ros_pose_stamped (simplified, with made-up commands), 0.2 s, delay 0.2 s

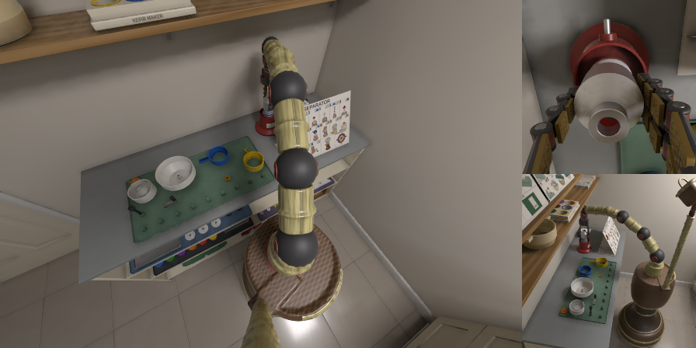R 661 -469 183, -1 0 -100, -97 25 1, 66. Base. Camera 31 140 821, 40 -35 -85, -66 -75 0
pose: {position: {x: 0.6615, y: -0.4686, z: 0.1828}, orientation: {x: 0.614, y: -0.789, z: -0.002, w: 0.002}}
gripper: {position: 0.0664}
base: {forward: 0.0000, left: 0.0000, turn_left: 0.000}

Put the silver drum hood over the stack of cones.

pose: {position: {x: 0.6610, y: -0.4683, z: 0.1665}, orientation: {x: 0.614, y: -0.790, z: 0.000, w: 0.002}}
gripper: {position: 0.0578}
